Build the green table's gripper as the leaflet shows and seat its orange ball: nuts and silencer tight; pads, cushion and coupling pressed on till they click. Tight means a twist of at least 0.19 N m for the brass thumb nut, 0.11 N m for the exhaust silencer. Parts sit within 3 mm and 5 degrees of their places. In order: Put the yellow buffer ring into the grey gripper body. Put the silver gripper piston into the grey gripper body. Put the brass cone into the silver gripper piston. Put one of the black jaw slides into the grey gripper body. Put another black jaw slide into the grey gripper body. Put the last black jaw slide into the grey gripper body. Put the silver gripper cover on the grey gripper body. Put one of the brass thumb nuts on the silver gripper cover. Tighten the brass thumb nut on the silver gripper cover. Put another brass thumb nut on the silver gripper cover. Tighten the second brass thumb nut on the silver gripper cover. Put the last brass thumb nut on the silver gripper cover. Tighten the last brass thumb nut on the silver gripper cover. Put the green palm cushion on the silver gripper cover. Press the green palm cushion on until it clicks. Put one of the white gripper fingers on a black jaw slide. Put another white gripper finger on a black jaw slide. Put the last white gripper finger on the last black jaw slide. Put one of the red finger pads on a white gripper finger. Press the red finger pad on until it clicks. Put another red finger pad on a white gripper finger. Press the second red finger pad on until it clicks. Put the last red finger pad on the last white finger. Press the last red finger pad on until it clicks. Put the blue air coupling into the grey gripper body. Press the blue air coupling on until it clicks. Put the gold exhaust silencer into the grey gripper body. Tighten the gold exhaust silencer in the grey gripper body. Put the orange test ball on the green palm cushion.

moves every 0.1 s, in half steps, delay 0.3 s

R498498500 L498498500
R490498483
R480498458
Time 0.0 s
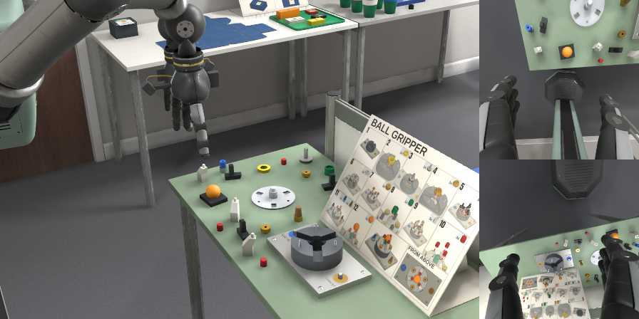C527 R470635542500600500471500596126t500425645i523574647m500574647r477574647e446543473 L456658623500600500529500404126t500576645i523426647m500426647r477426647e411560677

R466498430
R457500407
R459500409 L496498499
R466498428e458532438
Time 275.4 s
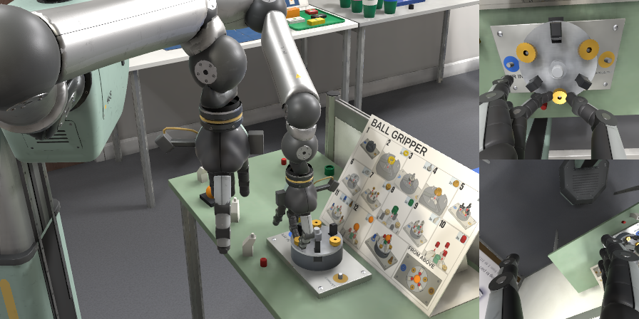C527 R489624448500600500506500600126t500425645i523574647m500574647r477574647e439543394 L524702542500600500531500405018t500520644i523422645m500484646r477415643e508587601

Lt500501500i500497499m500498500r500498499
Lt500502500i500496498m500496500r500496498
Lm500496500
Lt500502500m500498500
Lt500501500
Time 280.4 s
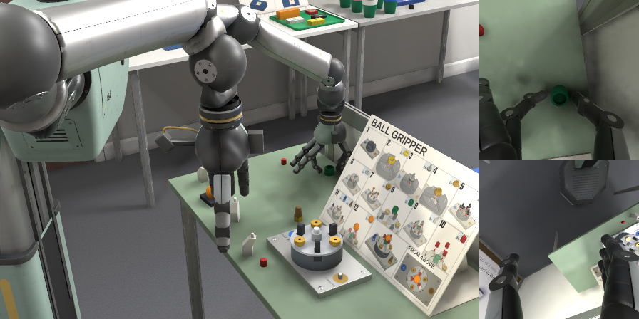C527 R488623449501600500506500600126t500425645i523574647m500574647r477574647e439543394 L556717651500600500599500511038t500529645i523398629m500473647r477398629e494603632

Lt500495500m500505500
Lt500495500m500505500
Lt500495500m500505500
Lt500500501m500502500
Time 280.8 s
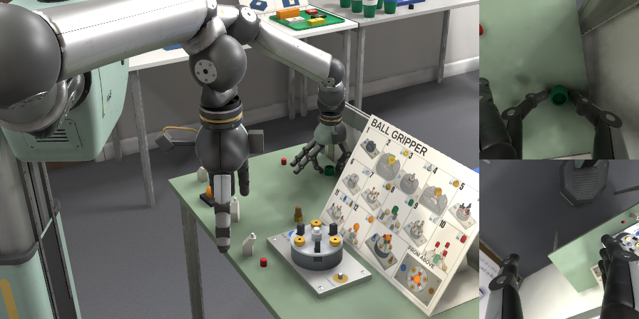C527 R489623449501600500506500600126t500425645i523574647m500574647r477574647e439543394 L556717651500600500599500511031t500525645i523398629m500476647r477398629e494603632

Lt500498499i500501501m500505498r500501501
Lt500494498i500505504m500510497r500505504
Lt500491496i500506505m500513495r500506505
Li500506505r500506505
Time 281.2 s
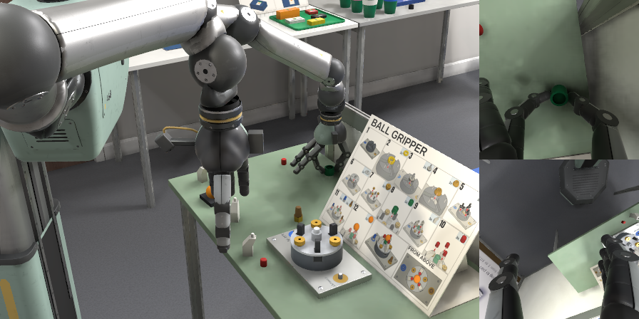C527 R489623449501600500506500600126t500425645i523574647m500574647r477574647e439543394 L556717651500600500599500511025t500522645i523398629m500479647r477398629e494603632

Lt500491497i500506505m500513496r500506505
Li500506505r500507505
Li500507505r500507505
Li500506504r500507504
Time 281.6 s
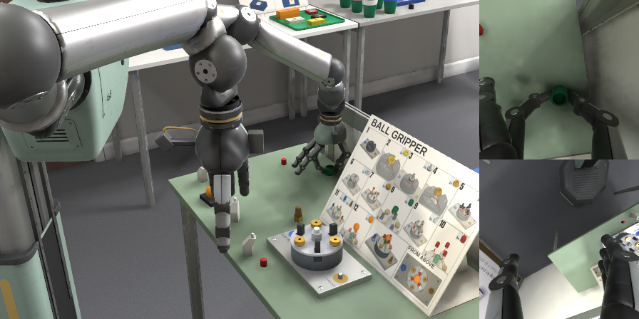C527 R489623449500600500506500600126t500425645i523574647m500574647r477574647e439543394 L556717651500600500599500511022t500521644i523403634m500481646r477403634e494603632

Lr500507504
Li500504502r500507504
L496496498i500504502r500507504
L496496496
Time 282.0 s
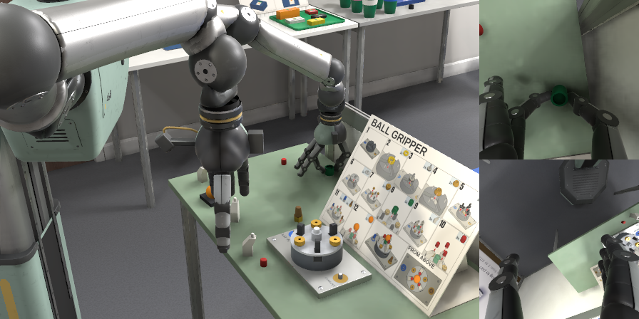C527 R489623449500600500506500600126t500425645i523574647m500574647r477574647e439543394 L556717651500600500599500511022t500521644i523411640m500481646r477411639e494603632

Li500504502r500504502
hold
L496498500500498500500i500504502
hold
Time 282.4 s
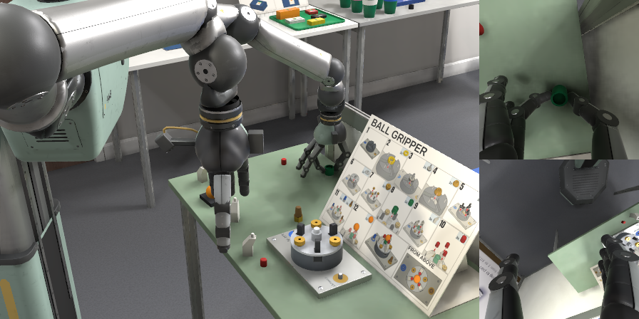C527 R489623449500600500506500600126t500425645i523574647m500574647r477574647e439543394 L556717650500600500599500511022t500521644i523415642m500481646r477419644e494603632

L496480496t500492498i500503501r500502500
L493454491
L480448464i500503501
L462454428
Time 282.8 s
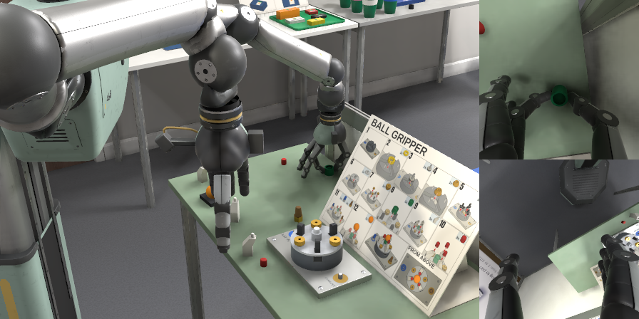C527 R489623449501600500506500600126t500425645i523574647m500574647r477574647e439543394 L556717650500600500599500512022t500521644i523419644m500481646r477421645e494603632

L451464403498502500500
L446472393
L443478388
L445480387
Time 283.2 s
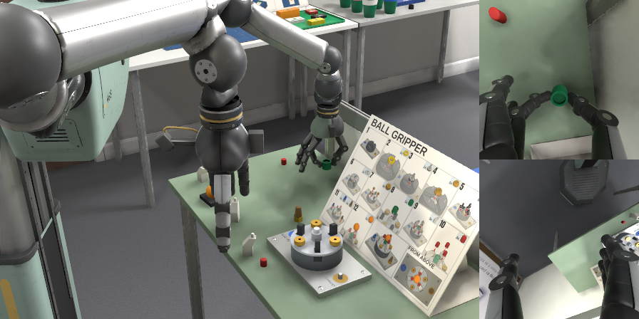C527 R489623449500600500506500600126t500425645i523574647m500574647r477574647e439543394 L552708642501600500599499512022t500521644i523422645m500481646r477423645e489593642

L446482389498502500500
L446480389
L449478387
L461478384
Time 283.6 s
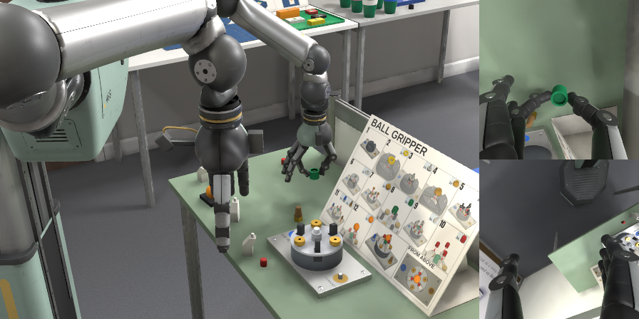C527 R489623449500600500506500600126t500425645i523574647m500574647r477574647e439543394 L540702618501600500599499512022t500521645i523423645m500481646r477423645e484590647

L477476382498500500500
L493474378
L507472381498502500500e559486415
L515472382e556480409
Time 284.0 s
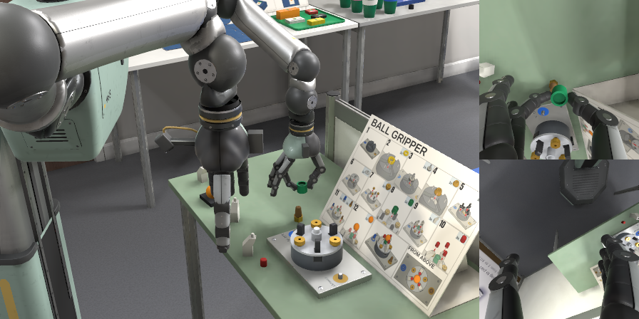C527 R488623449500600500506500600126t500425645i523574647m500574647r477574647e440543394 L530698593501600499599499511022t500521645i523423645m500481646r477423645e488590643

L518472387
L516478392
L513492418
L505516453
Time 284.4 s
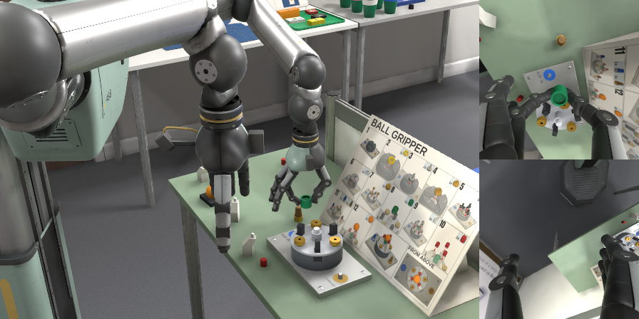C527 R489624449500600500506500600126t500425645i523574647m500574647r477574647e440543394 L531692566501600498599499510022t500521645i523423645m500481646r477423645e500588626

L500520480
L500510496
hold
hold
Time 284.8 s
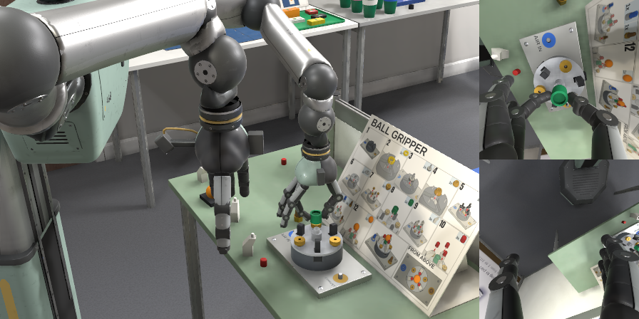C527 R489624448501600500506500600126t500425645i523574647m500574647r477574647e439544394 L534691547501600498599499510022t500521645i523423645m500481646r477423645e506589611

hold
L498498502
hold
L498498504
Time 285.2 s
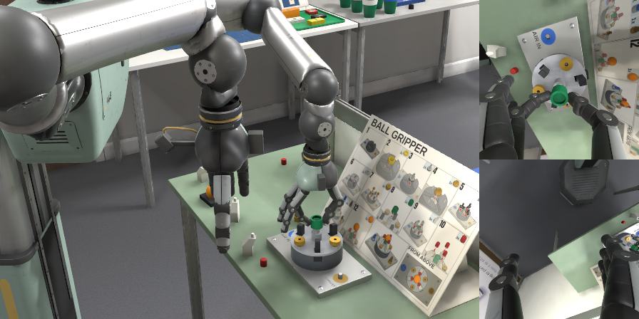C527 R488624448501600500506500600126t500425645i523574647m500574647r477574647e439544394 L534693547501600498599499510023t500521645i523423645m500481647r477423645e506590609

L499498506
hold
hold
hold
L500500500
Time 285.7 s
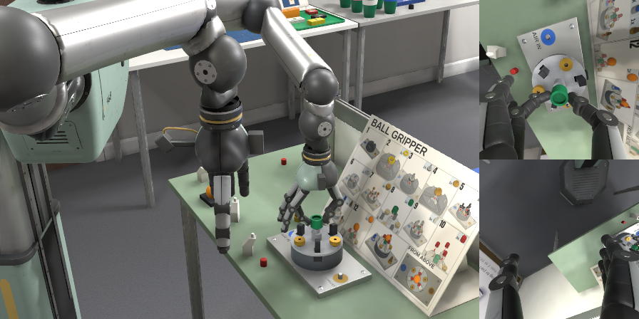C527 R489624448500600500506500600126t500425645i523574647m500574647r477574647e439544394 L534693547501600498600499510023t500521645i523423645m500481647r477423645e506590610

L500500498504500502500
L498502498
L498504498
L498506502
L498504502
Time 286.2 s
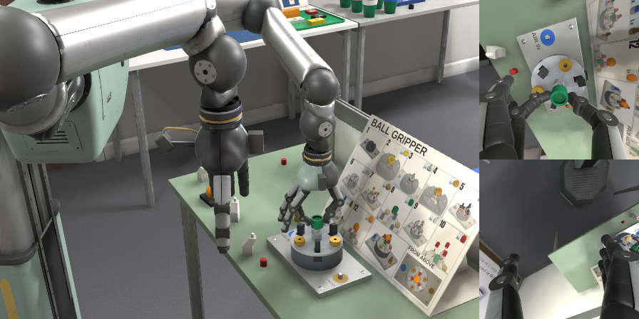C527 R488624448501600500506500600126t500425645i523574647m500574647r477574647e439544394 L535693547501600499600500510023t500521645i523423645m500481647r477423645e507590609

L498504502
hold
L498504502
L498508502
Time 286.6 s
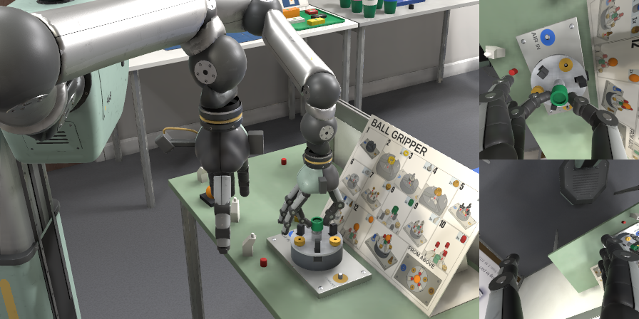C527 R489624448500600500506500600126t500425645i523574647m500574647r477574647e439544394 L535694547500600500600500510023t500521645i523423645m500481647r477423645e507591608

L498498502
hold
hold
hold
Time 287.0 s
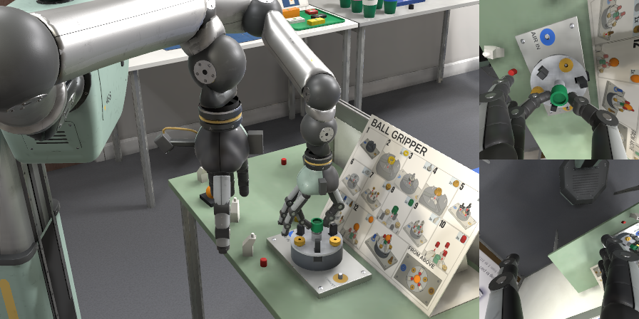C527 R488624448501600500506500600126t500425645i523574647m500574647r477574647e439544394 L535695547500600500600500510023t500521645i523423645m500481647r477423645e507592607

hold
hold
hold
L498496502
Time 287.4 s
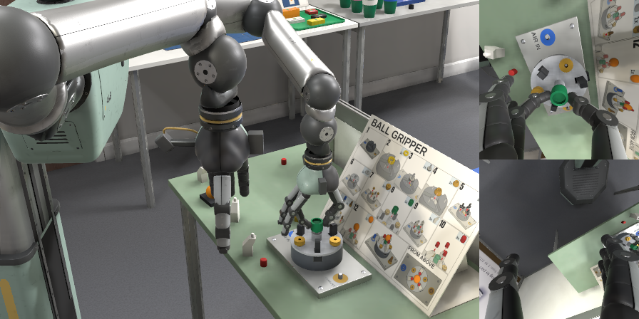C527 R488624448501600500506500600126t500425645i523574647m500574647r477574647e439544394 L535695547500600500600500510023t500521645i523423645m500481647r477423645e507591608

L498492502
hold
L498496502
L498498502498500502500
L498500502
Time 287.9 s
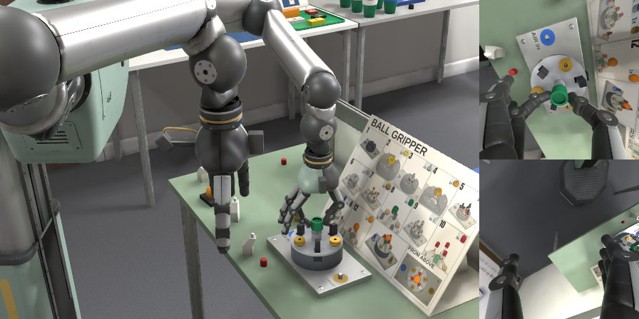C527 R489624448500600500506500600126t500425645i523574647m500574647r477574647e439544394 L535694547500600500600500510023t500521645i523423645m500481647r477423645e507591608

L498502502500500500500
L498502500
L496502500
L496502502
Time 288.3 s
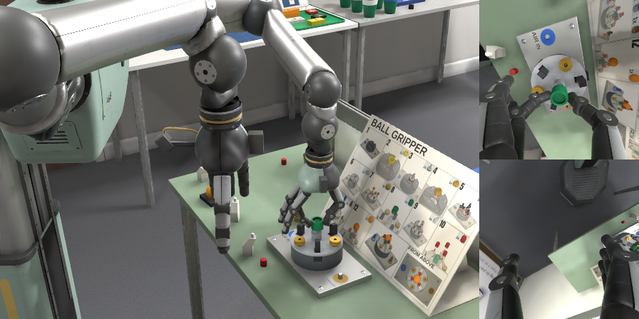C527 R489624448501600500506500600126t500425645i523574647m500574647r477574647e439544394 L535694547499600499600501510023t500521645i523423645m500481647r477423645e507591608

L496506502
L498508502
L498508502
L500504502
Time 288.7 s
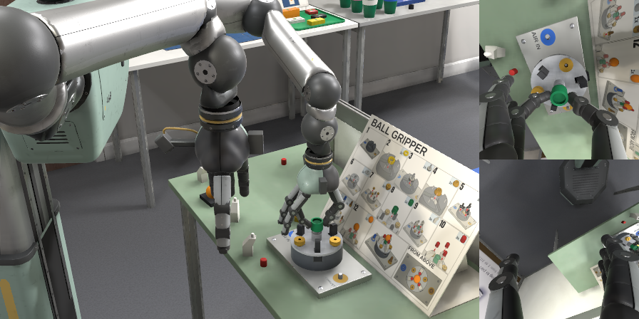C527 R488624448501600500506500600126t500425645i523574647m500574647r477574647e439544394 L535695547500600499600500510023t500521645i523423645m500481647r477423645e507591608

L500502500
L498502500
L498502502
L498504502
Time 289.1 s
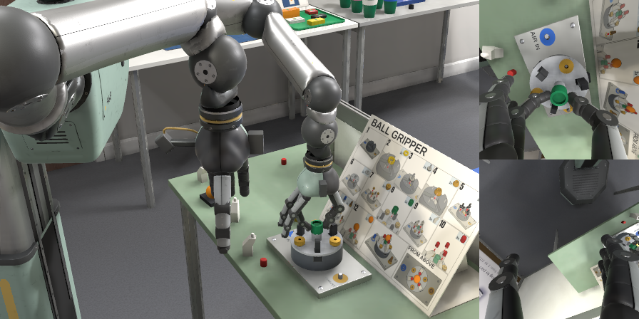C527 R489624448501600500506500600126t500425645i523574647m500574647r477574647e439544394 L535696547499600499600501510023t500521645i523423645m500481647r477423645e507592607

L498498502
hold
hold
hold
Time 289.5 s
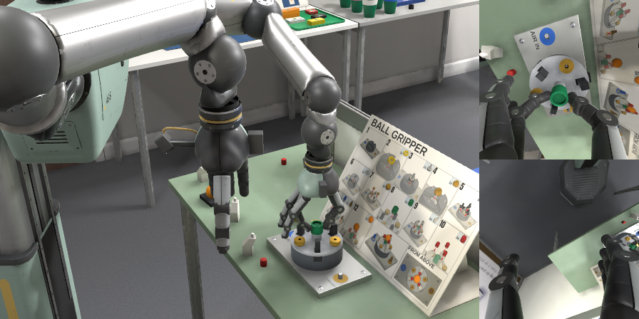C527 R488624448501600500506500600126t500425645i523574647m500574647r477574647e439544394 L535697547500600499600500510023t500521645i523423645m500481647r477423645e507593607

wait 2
Lt500496499m500507498
Lt500499500m500501500
Lt500501500m500499500
hold
Lt500501500m500499500
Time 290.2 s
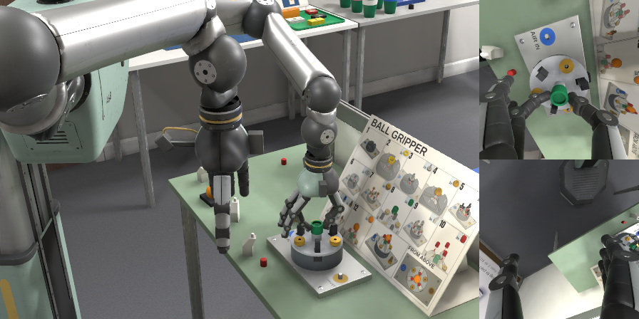C527 R489624448501600500506500600126t500425645i523574647m500574647r477574647e439544394 L535697547500600499600500510024t500521645i523423645m500480647r477423645e507593607

Lt500501500i500498499r500498499
Lt500504500i500497499m500496500r500497499
Lr500497499
Li500493497r500493497
Lt500501500i500486492m500499500r500486492
L498488502i500486492r500484490
L496470502i500488492r500486490
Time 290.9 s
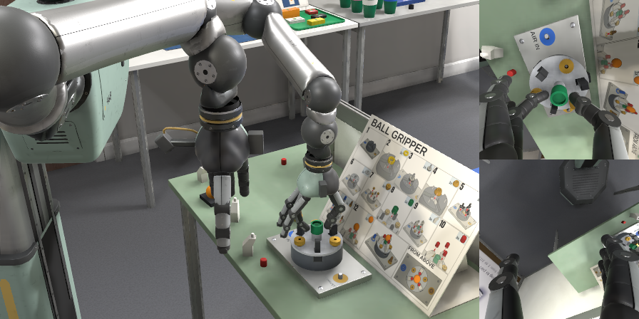C527 R489624448500600500506500600126t500425645i523574647m500574647r477574647e439544394 L535697547500600499600500510033t500526645i523419644m500475647r477420644e507593607

L494468503502500500500i500491493r500491493
L494484503i500494495r500494495
Li500496496r500496497
Li500496496
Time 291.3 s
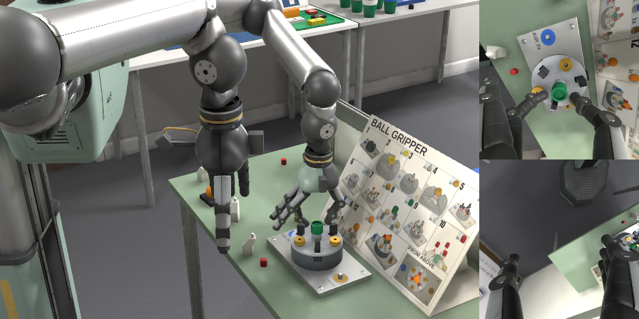C527 R489624448500600500506500600126t500425645i523574647m500574647r477574647e439544394 L534693547500600499600500510034t500526645i523404635m500475647r477403633e507591608

hold
L498498502t500496500m500505500
Lt500495500m500506500
Lt500495500m500506500
Lt500495500m500506500
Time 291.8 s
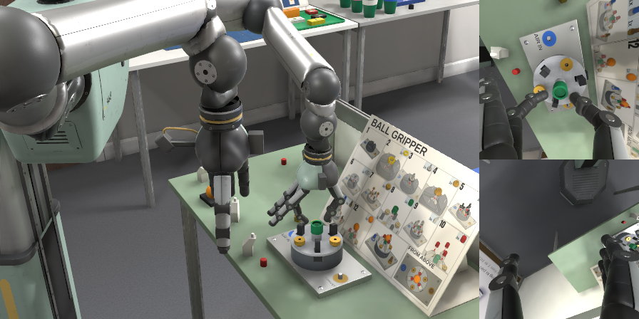C527 R489624448500600500506500600126t500425645i523574647m500574647r477574647e439544394 L534692547500600500600500510034t500526645i523401633m500475647r477398629e507590608

Lt500495500m500506500
Lt500495500m500507499
Lt500495500m500507499
Lt500495500m500506500
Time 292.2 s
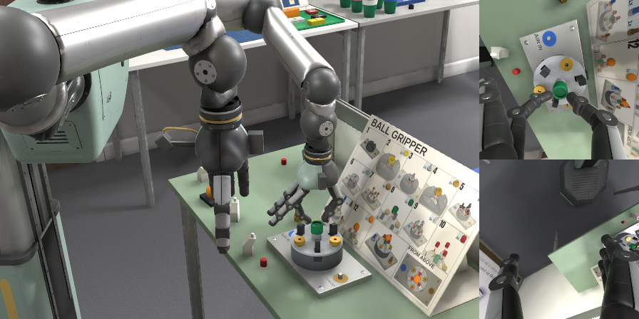C527 R488624448501600500506500600126t500425645i523574647m500574647r477574647e439544394 L534692547500600500600500510020t500520645i523401633m500482647r477398629e507590608

Lt500495500m500505500
Lt500495500m500505500
Lt500495500m500505500
L498504502t500495500m500504500
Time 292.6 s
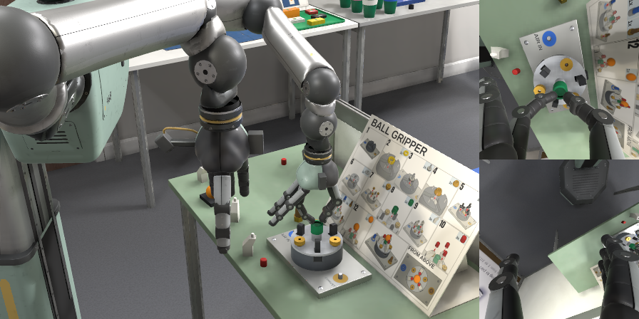C527 R489624448501600500506500600126t500425645i523574647m500574647r477574647e439544394 L534692547500600500600500510007t500515645i523401633m500490647r477398629e507590608

L498510502t500495500
L498512500t500497499i500496497m500505498
L496514502t500494497i500498498m500511495r500503503
L494514503t500491496i500502502m500516492r500506505
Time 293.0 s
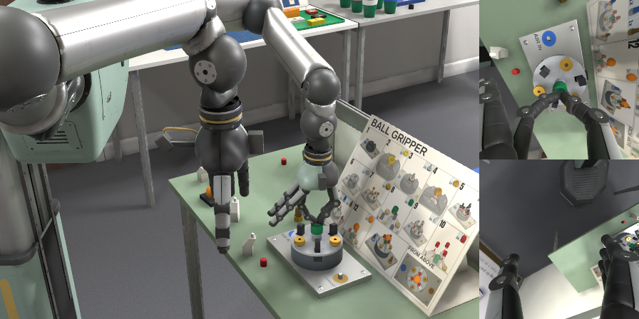C527 R488624448501600500506500600126t500425645i523574647m500574647r477574647e439544394 L534692547500600500600500510000t500510645i523401633m500494647r477398629e507590608

L494514501t500493497i500506505m500514493r500506505
L494514501t500499500i500506505m500505498r500506505
L492514501i500506504r500506505
Li500502501r500504503
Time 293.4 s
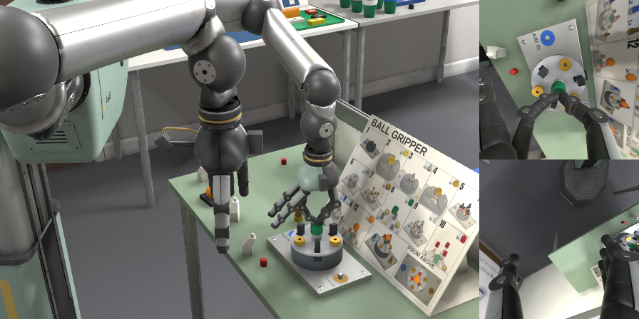C527 R488624448501600500506500600126t500425645i523574647m500574647r477574647e439544394 L535693547501600500599499510000t500507644i523401632m500495647r477401633e507591608

Li500501501r500500499
Lt500496498i500503502m500510495
Lt500493496m500516491r500498498
L494486503500496500500t500495497i500502501m500512493
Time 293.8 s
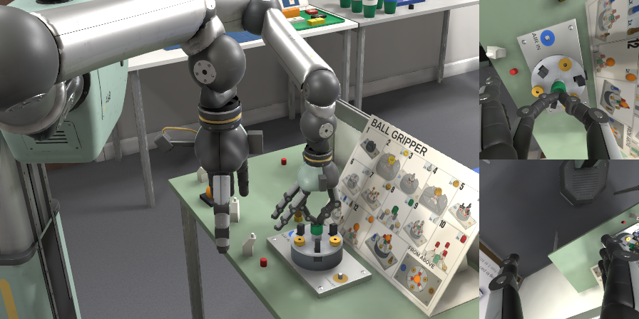C527 R488624448501600500506500600126t500425645i523574647m500574647r477574647e439544394 L535693547501600500599499510000t500508644i523407637m500494647r477408638e507591608

L487464506498486502500t500505500i500495496m500499498r500497498
L467462510498466500500t500516501i500489492m500484501r500489491e496472523
L434484517500442500500t500518502i500489491m500479502r500490492e491486531
L418506521500424500500m500483502e488510536
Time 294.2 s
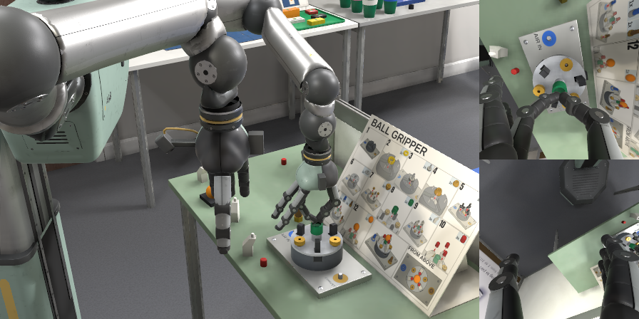C527 R489624448500600500506500600126t500425645i523574647m500574647r477574647e439544394 L534691547501600500599499513000t500508643i523410639m500496646r477411640e507590608

L422518519500418500500r500495496e491510525
L428520518500418502500t500503500i500498498e492510519
L432520518498418500500i500498498m500500499e488518523
L424524518500418500500r500496497e485534530
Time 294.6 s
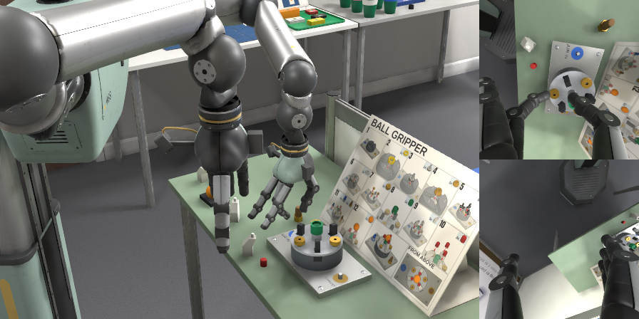C527 R488624448501600500506500600126t500425645i523574647m500574647r477574647e439543394 L520689550501600500583499556030t500525645i523401632m500477647r477405635e505588615

L420528521500420502500t500499500r500496496e485540524
L428534518500434502500i500495495r500496496
L451540511500458500500m500501500
L474532505500480500500t500499500
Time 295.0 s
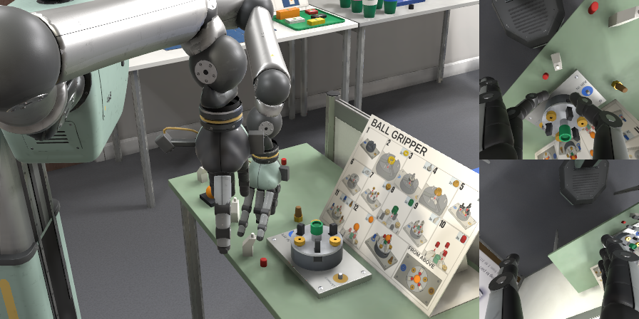C527 R489624448500600500506500600126t500425645i523574647m500574647r477574647e439543394 L504694554500600500534500594032t500526645i523403634m500476647r477401632e502592621

L490516503
hold
hold
hold
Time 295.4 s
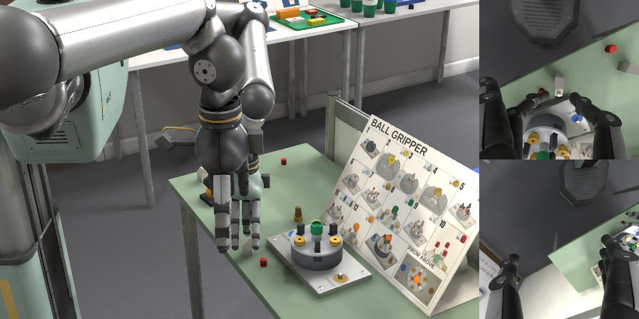C527 R488623448501600500506500600126t500425645i523574647m500574647r477574647e439544394 L495701556500600500507500600031t500525645i523402633m500477646r477398629e500600623

L498520500
L500542498500498500500
L500546498
L500538500
L498522502
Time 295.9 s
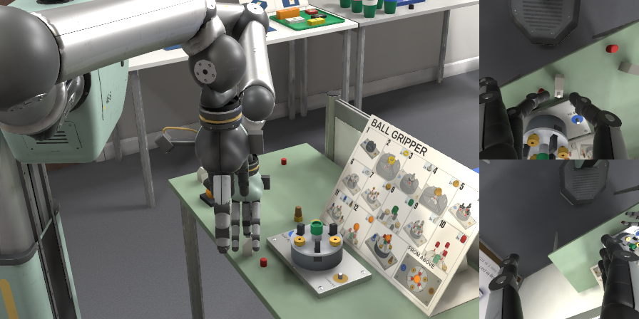C527 R488623448501600500506500600126t500425645i523574647m500574647r477574647e439544394 L495703556500600500507500600030t500525645i523402633m500477646r477397629e500601623

hold
L498500502
hold
hold
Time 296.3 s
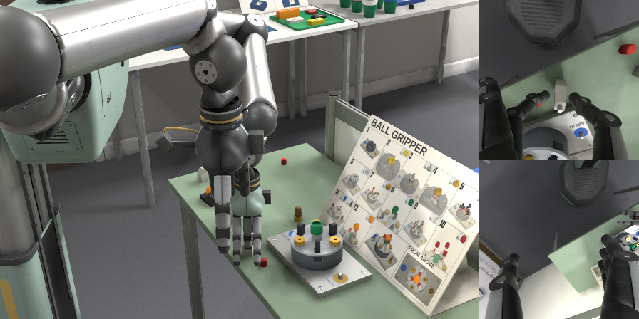C527 R489624448500600500506500600126t500425645i523574647m500574647r477574647e439544394 L496712555500600500507500600030t500525645i523402633m500477646r477397629e499607621

hold
L500498500
hold
hold
L498500500
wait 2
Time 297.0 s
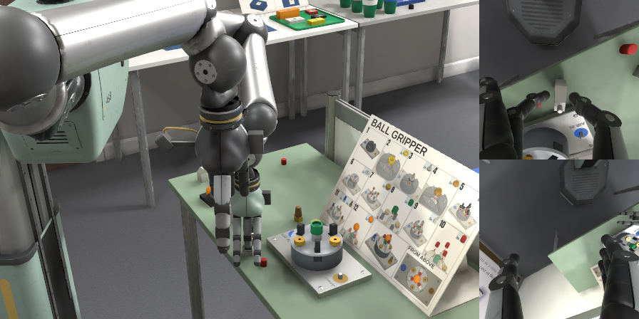C527 R489624448501600500506500600126t500425645i523574647m500574647r477574647e439544394 L496712555500600500506500600030t500525645i523402633m500477646r477397629e499607621

Lt500497500m500503500
Lt500496500m500505500
Lt500496500
Lt500496500m500505500
Lt500496500m500505500
Lt500496500m500505500
Lt500496500m500505500
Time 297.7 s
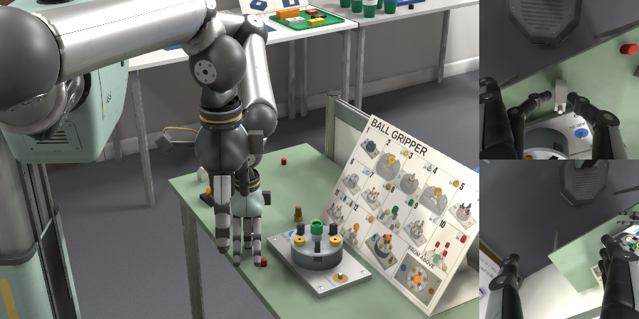C527 R489624448501600500506500600126t500425645i523574647m500574647r477574647e439544394 L496712555500600500506500600023t500522645i523402633m500481646r477397629e499607621

Lt500499500m500504499r500500501
Lt500494498i500498498m500511496r500504503
Lt500489496i500501501m500517492r500506505
Lt500488495i500504503m500518491r500509507
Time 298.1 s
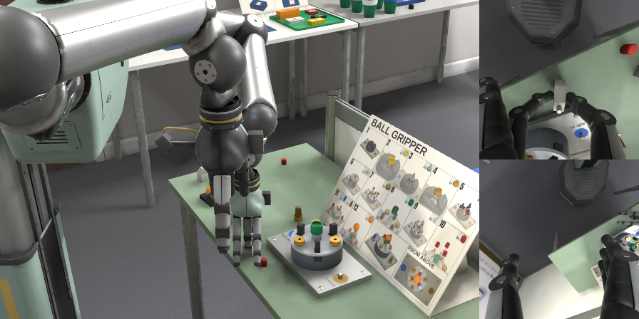C527 R489624448501600500506500600126t500425645i523574647m500574647r477574647e439544394 L496712555500600500506500600016t500519645i523402633m500485647r477397629e499607621

Lt500487495i500505503m500519492r500506504
Lt500487495i500505504m500518492r500503502
Li500507504
Li500507504r500499499
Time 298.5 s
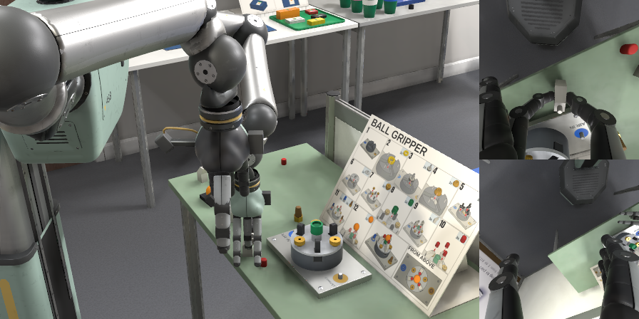C527 R489624448500600500506500600126t500425645i523574647m500574647r477574647e439544394 L496712555500600500506500600013t500518645i523406636m500487646r477408638e499607621

L500486500
L502464500500504500500i500506503
L518444500500514500500i500506503e512456501
L544434497500526500500
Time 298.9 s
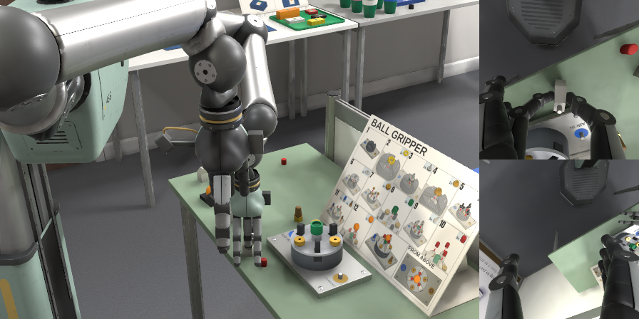C527 R489624448500600500506500600126t500425645i523574647m500574647r477574647e439544394 L496712555500600500506500600013t500518645i523414641m500487646r477414642e499607621

L570432492500538500500i500504502
L583436491500548500500
L589438490500548500500
L585446491500542500500
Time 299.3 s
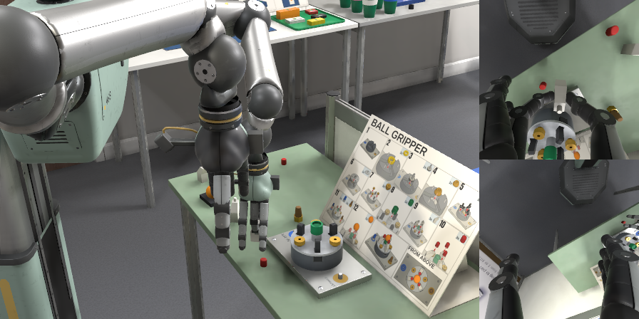C527 R488624448501600500506500600126t500425645i523574647m500574647r477574647e439544394 L503699555500600500521500598013t500518645i523420644m500487646r477416643e501598622

L570466492500530500500
L544498497500516500500
L522512500
L506508501500502498500
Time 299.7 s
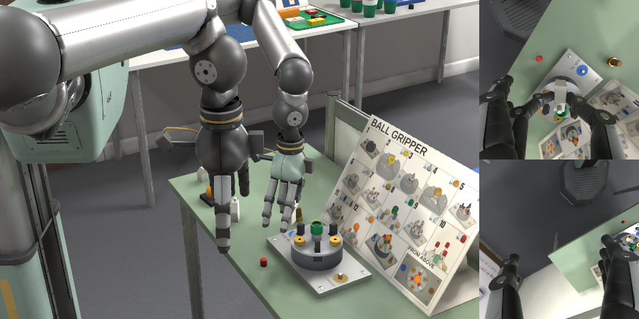C527 R489624448500600500506500600126t500425645i523574647m500574647r477574647e439544394 L522687552500600499552500585013t500518645i523422645m500487646r477416643e504588618

hold
hold
hold
hold
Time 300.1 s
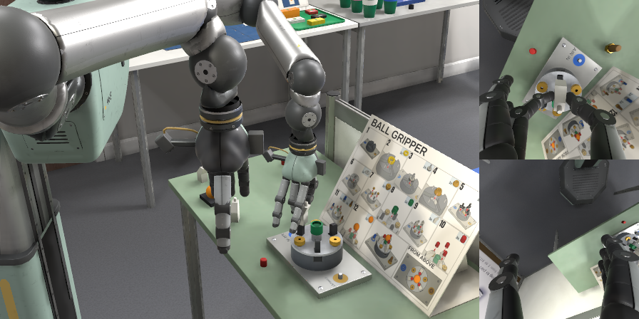C527 R489624448500600500506500600126t500425645i523574647m500574647r477574647e439544394 L527689552500600500556500583013t500518645i523422645m500487646r477416643e505588616

L498500500498500500500
hold
L498502502498498500500
L498504502
L498506502
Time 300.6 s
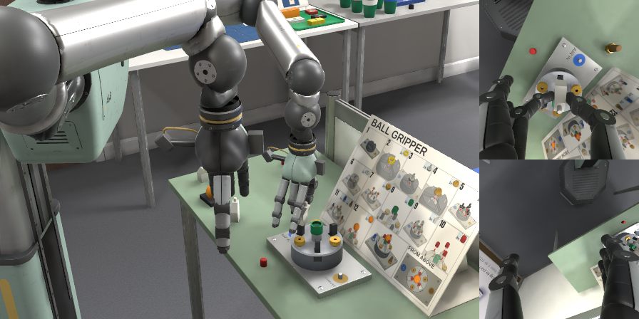C527 R489624448501600500506500600126t500425645i523574647m500574647r477574647e439544394 L527689552500600499556501583013t500518645i523422645m500487646r477416643e504588616

L498506502
hold
L498502502
L496504500
